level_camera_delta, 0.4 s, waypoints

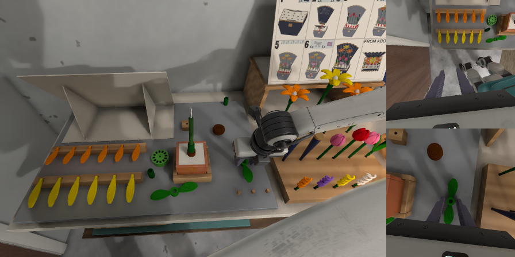R 174 537 314, -1 97 26, 100 0 5, 39. L -376 229 58, 0 100 0, 98 0 20, 38. Base. Head -22 49. Camera 1332, 0 76 65, 100 0 0

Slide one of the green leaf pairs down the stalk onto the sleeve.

R500504499500500500462 L500500500500500500500 B500500500 E500500
